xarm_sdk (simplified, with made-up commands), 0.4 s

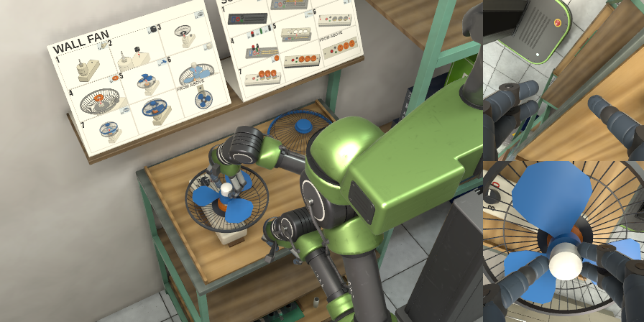R 483 273 1073, 0 0 -100, -88 -47 0, 29, tips 0 -23 145, 12 23 147, -12 23 146. L 262 204 998, 1 -22 -98, 85 51 -11, 51, tips 0 35 146, 12 -34 147, -12 -34 146. Base. Camera -407 675 2354, 57 -29 -77, -47 -88 -1
right.set_servo_cartesian([483.1, 273.3, 1073.2, -180.0, -0.1, -62.1])
right.set_gripper_position(197)
right.move_thumb(0.0, -23.1, 144.8)
right.move_index(11.5, 22.9, 146.6)
right.move_middle(-11.5, 23.4, 146.2)
left.set_servo_cartesian([262.2, 204.2, 998.0, -173.7, 10.9, 122.3])
left.set_gripper_position(346)
left.move_thumb(0.0, 34.6, 145.9)
left.move_index(11.5, -33.8, 146.8)
left.move_middle(-11.5, -33.7, 146.4)
base.move(0.0, 0.0, 0.0)

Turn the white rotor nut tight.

right.set_servo_cartesian([483.4, 273.4, 1073.1, -179.6, -0.2, -55.0])
right.set_gripper_position(162)
right.move_thumb(0.0, -16.5, 145.8)
right.move_index(11.5, 23.9, 146.6)
right.move_middle(-11.5, 24.3, 146.5)
left.set_servo_cartesian([262.3, 204.3, 998.0, -173.8, 10.8, 122.3])
left.set_gripper_position(348)
left.move_thumb(0.0, 34.9, 145.9)
left.move_index(11.5, -34.2, 146.8)
left.move_middle(-11.5, -34.1, 146.4)
